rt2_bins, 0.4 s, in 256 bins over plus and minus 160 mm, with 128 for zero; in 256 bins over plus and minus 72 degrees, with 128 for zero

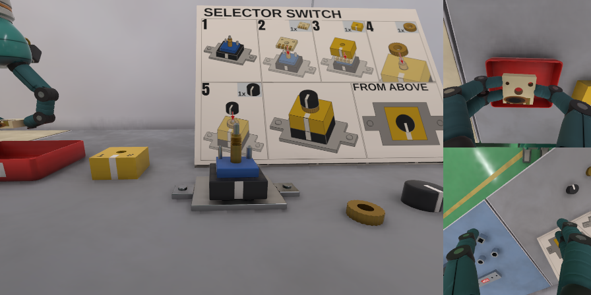R 489 -235 176, 0 0 -100, 0 100 0, 126, tips 0 -75 146, 12 74 147, -12 74 147. L 306 462 56, 0 -1 -100, 48 -88 1, 42, tips 0 32 130, 12 -27 131, -12 -27 131. Base. Camera 172 42 105, 86 44 -24, 45 -89 0

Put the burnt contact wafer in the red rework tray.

0 128 128 128 128 128 128 0 128 128 128 128 128 128 128 128 128 128 129 117 128 128 128 200 128 128 128 128 128 128 128 128 128 128 128 128
